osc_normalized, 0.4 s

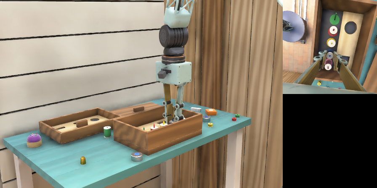R 328 -627 62, 0 0 -100, 67 -75 1, 29. Base. Camera 442 604 484, 1 -97 -24, -100 0 -2

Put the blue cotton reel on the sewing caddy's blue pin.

[-0.001, 0.000, -0.002, 0.000, 0.000, 0.000, 0.50, 0.000, 0.000, 0.000]
